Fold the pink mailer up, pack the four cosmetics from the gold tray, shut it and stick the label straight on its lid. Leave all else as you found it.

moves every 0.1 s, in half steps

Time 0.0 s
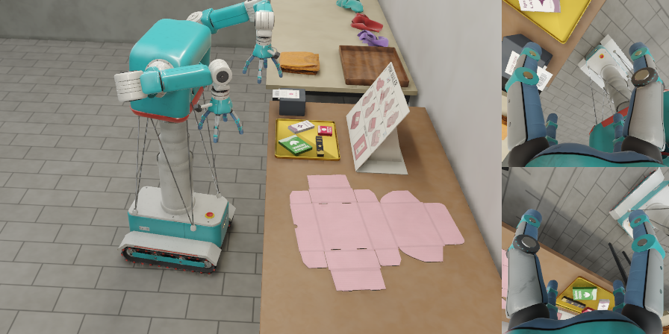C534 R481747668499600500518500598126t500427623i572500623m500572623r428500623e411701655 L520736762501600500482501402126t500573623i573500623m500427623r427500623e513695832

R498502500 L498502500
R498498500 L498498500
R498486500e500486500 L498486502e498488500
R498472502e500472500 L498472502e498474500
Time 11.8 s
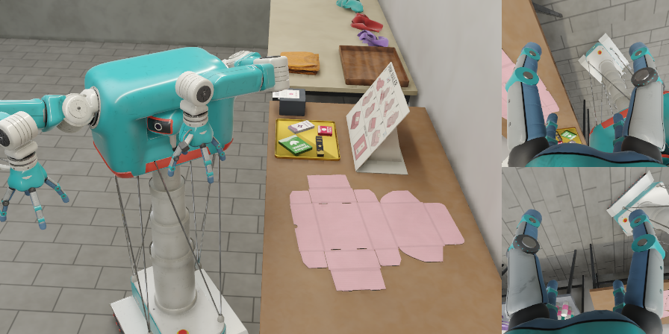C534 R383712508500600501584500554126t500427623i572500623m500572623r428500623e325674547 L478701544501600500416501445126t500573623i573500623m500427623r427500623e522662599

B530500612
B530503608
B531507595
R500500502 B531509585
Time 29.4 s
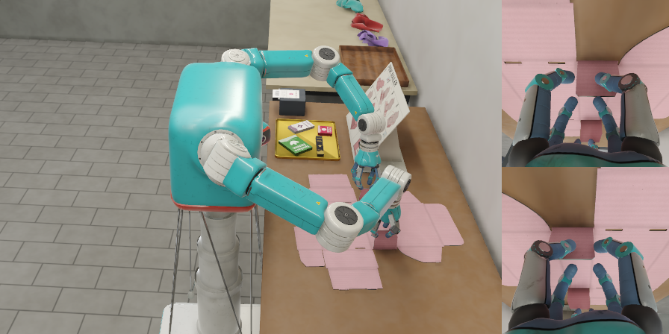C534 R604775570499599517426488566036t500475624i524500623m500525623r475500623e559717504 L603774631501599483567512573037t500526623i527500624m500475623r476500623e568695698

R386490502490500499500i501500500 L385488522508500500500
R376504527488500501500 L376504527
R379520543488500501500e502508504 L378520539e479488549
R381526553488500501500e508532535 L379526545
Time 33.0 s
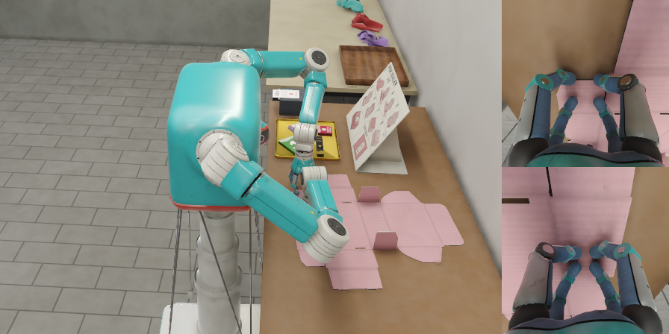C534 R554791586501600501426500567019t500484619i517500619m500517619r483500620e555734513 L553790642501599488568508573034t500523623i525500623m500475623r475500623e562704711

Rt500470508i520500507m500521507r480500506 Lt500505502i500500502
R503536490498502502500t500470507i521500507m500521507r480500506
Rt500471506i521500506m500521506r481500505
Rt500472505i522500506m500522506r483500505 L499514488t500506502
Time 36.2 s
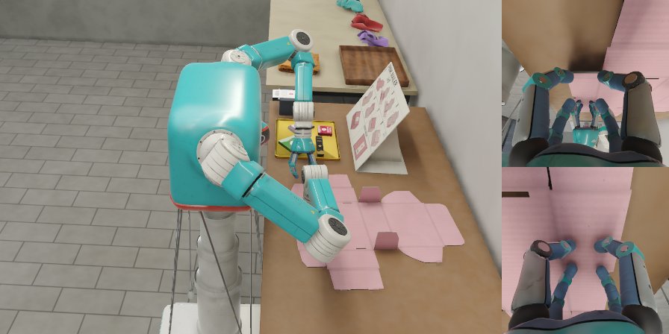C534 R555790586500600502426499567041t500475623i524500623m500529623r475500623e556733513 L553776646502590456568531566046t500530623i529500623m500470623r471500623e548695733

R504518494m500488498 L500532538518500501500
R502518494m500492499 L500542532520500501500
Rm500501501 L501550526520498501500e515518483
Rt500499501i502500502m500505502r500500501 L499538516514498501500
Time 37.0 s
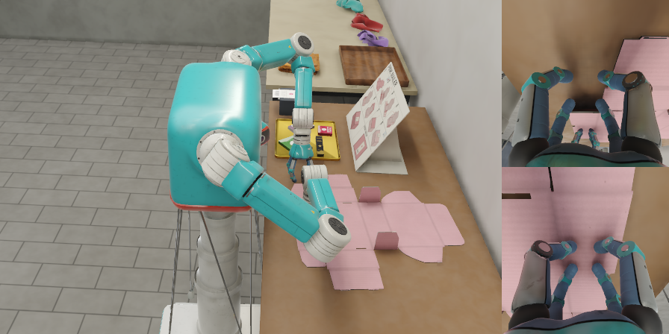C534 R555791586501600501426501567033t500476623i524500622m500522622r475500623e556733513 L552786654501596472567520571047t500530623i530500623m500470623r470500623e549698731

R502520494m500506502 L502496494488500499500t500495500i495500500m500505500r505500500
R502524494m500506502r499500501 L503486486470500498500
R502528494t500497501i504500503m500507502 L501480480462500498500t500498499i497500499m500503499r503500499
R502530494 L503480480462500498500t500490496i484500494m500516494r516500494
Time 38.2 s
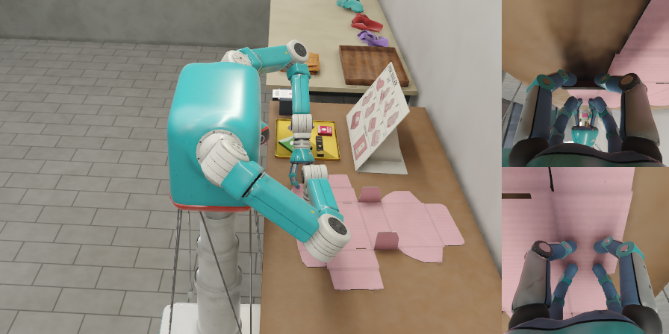C534 R555791586501600500426501567034t500476623i524500622m500523622r476500623e556733513 L553784639503581441568542561036t500525623i524500623m500475623r475500623e546706733

Ri507500504 L503474476
Rt500495502 L501476474504500500500
Rr498500502 L502480468
Ri508500505m500511504 L502484464504500502500e528498469
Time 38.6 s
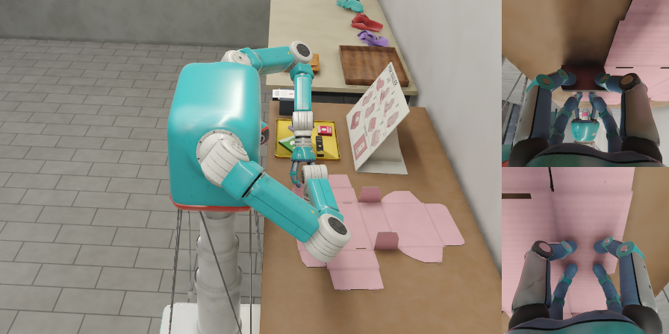C534 R555791586501600500426501567034t500476623i524500622m500524622r476500623e556733513 L553779634503582442568541561037t500525623i525500623m500475623r475500623e549706730

L504488462506500502500e532498462
Rt500494502m500511504 L504494460508500500500e532504460
Rt500495501 L502502460512500501500e535508452
Rt500495501i509500504r497500501 L502508460516500501500e540504438
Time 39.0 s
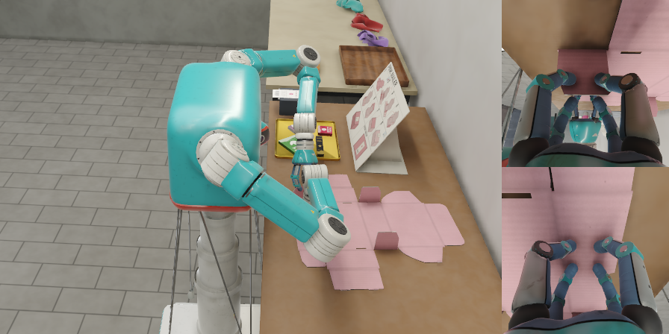C534 R555790586501600501426500567036t500475624i524500623m500524623r476500624e556733513 L554776625502585448567537564037t500525623i525500623m500475623r475500623e556707720

Rm500512503 L504512460518500501500e538506434
L504520462518500501500e532512432
Ri510500504 L504524462518500501500i499500499e530508432
L502528464520500501500
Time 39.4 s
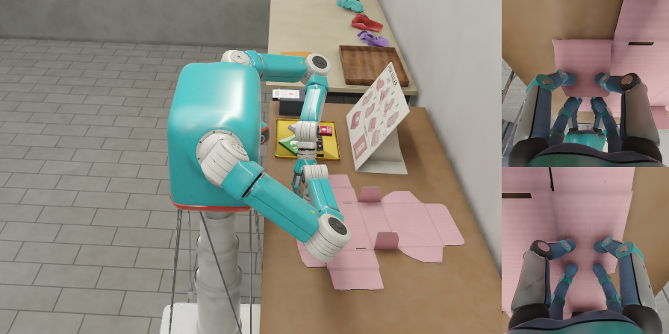C534 R555790586501600501426500567036t500474623i524500623m500524623r476500623e556733513 L554780617502592460567529568037t500525623i525500623m500475623r475500623e564708706

Rt500497501 L502532468516500501500
Rm500513504r496500501 L503534474512500501500
Ri511500505 L503536484
L503536490i500500501
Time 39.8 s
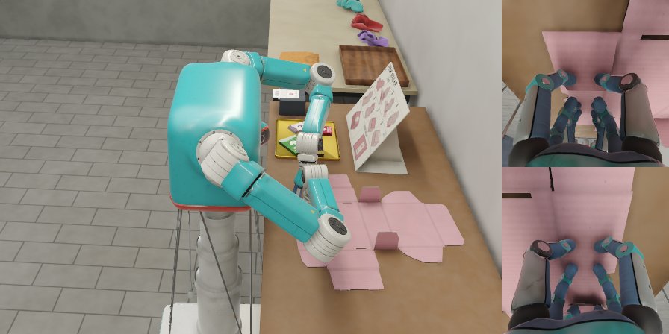C534 R555790586501600501426500567036t500474623i524500623m500524623r476500623e556733513 L555787612501595469567522571036t500525623i524500622m500475623r475500623e567712695

Rt500498501 L502528496
Rm500514504 Lt500502501i501500501
Ri512500504 Lt500498500i495500499m500507498r507500498
Lt500493498i489500496m500514495r514500495
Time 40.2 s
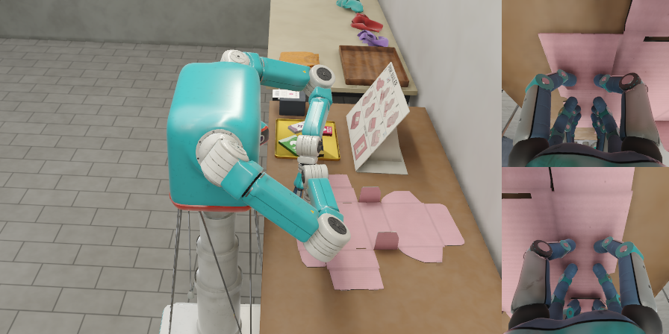C534 R555790586501600501426500567037t500474624i524500623m500524623r475500623e556733513 L555788611502595469567522571034t500524622i524500622m500476623r476500623e567713695

Rt500499500 L500520496t500489496i482500493m500520491r520500491
R502514472502500500500i513500504 Li486500494m500514493r514500493
R503486442506500500500m500515503 Lt500508505i509500504m500489504r489500504
R503474406510500501500t500501500m500511502r500500499 Lt500515508
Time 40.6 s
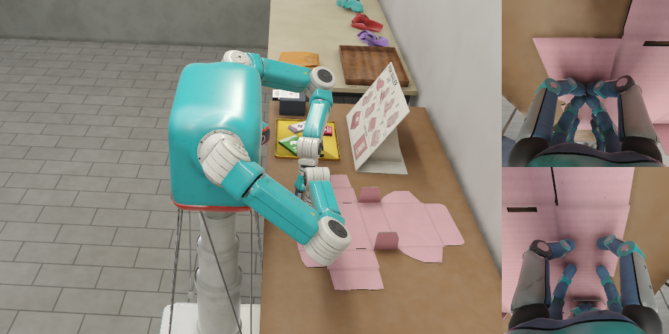C534 R556789580500600502426498567048t500473624i532500626m500534626r473500624e554732507 L555789611502595469567522571007t500511616i510500617m500491617r491500617e566714694

R504474392512500499500i499500500m500497499r502500499 Lt500519509i515500506
R500488428508500498500i492500497m500490497 Lt500520508i514500505
R501498478t500501500i490500497m500488498r502500500 Lt500521507i514500505
R502502502m500492498 L502504502t500522507i514500505
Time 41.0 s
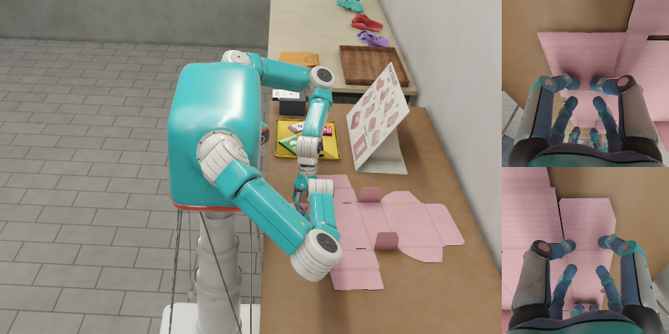C534 R556785566500600509426494567042t500474623i529500625m500529624r474500623e546726490 L554788611501595468567523571027t500517620i518500620m500476623r476500623e566714694

L502504502t500523507i515500505
R500504500i498500499m500498499 Lt500520505i512500503
Lt500518503
Lt500517503
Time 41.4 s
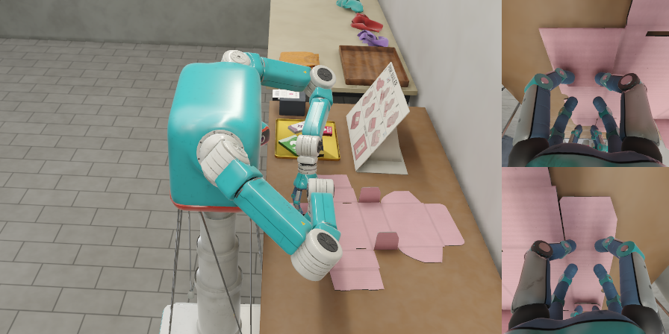C534 R556786566500600508426495567037t500475623i525500623m500525623r475500623e546726490 L554787610501595468567523571038t500526624i528500624m500475623r475500623e567713694

R500502496
R505496454504500502500 L504524508502500500500i505500502
R509488402510500503500 L505534510
R505490414 L507536510t500514503i504500502
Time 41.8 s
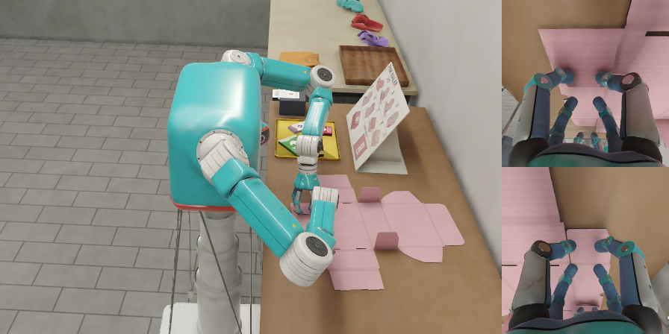C534 R557784553500599512426491567037t500475623i525500623m500525623r475500623e539720480 L554787610502595469567522570038t500527623i528500623m500475623r475500623e567713694

R502496464504500500500 L507536510t500513503
Li503500502
Lt500512503i503500502
L502502500500500500500i502500502
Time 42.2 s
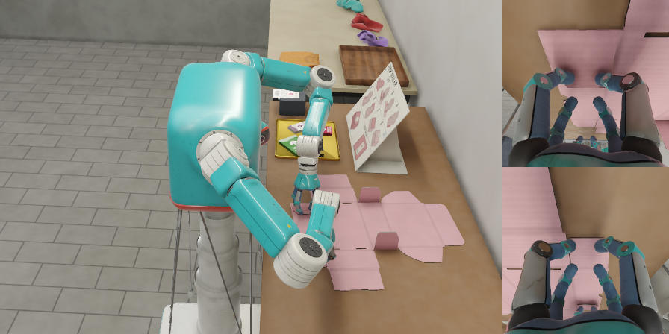C534 R557783551500599514426490567037t500475623i525500623m500525623r475500623e536717476 L555787611501595470567522571037t500526623i527500623m500475623r475500623e567713694

hold
Lt500508502i500500501
Lt500503501i496500499
Lt500501501
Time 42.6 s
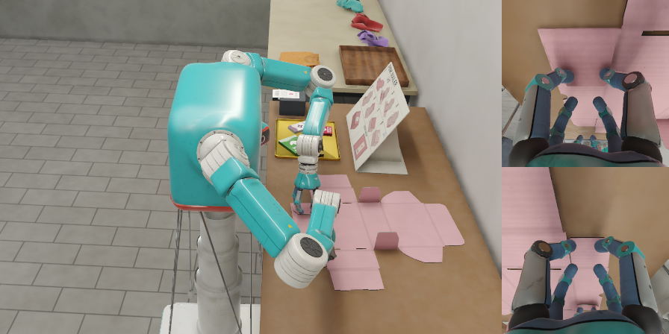C534 R557783551499599513426490567037t500475623i525500623m500525623r475500623e536717476 L555786610502595470568521571044t500533625i528500624m500475623r475500623e567713694

R498514500 L500510500t500503500i500500498m500497500r496500500
R494536498 L500512500t500502500
R492546498502498500500 L498516500t500502500m500497500r497500500
R496540500 L498518500t500502500i501500500
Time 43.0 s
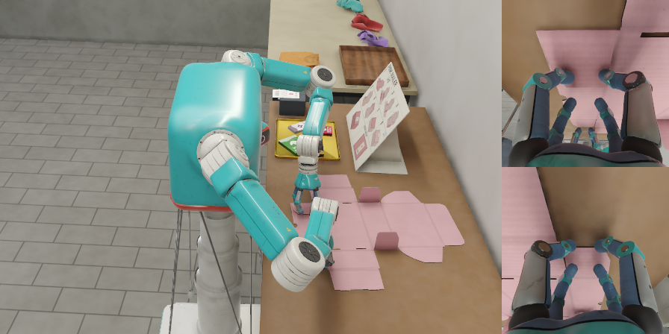C534 R556790551499599514426490566037t500475623i525500623m500525623r475500623e534721476 L555787611502595470568521571045t500531623i528500623m500473623r472500623e567713694

R498528500 L498520500t500501500
L496520500
L496522500t500501501i498500500m500502499r503500499
L496526500496500504500t500492498i488500496m500513495r513500495
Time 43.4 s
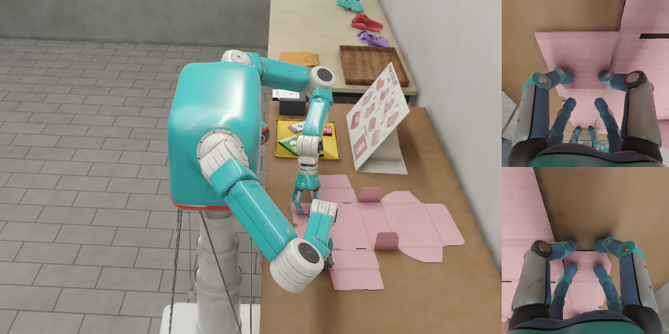C534 R556791551500599514426491566036t500476623i524500622m500525623r475500623e534722477 L555787611503595470568520571044t500530622i527500622m500473623r473500623e567714694

Ri501500501 Lt500484495i478500491m500523490r523500490
Lt500479492i471500485m500529484r529500484
Rt500498501 L492518496498500504500t500506504i509500504m500490504r490500504
Ri502500502 Lt500515508m500481508r481500508
